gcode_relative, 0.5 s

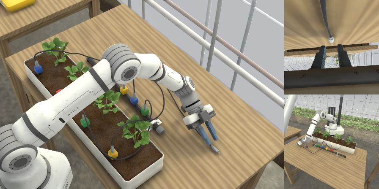R 401 -576 40, -53 -63 -57, 76 -64 0, 25. Base. Camera -438 -504 1252, 62 15 -77, 24 -97 1

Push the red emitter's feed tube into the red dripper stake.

G91 G1 X-10.6 Y-12.3 Z-21.2 A0.0 B0.0 C0.2 S25.0
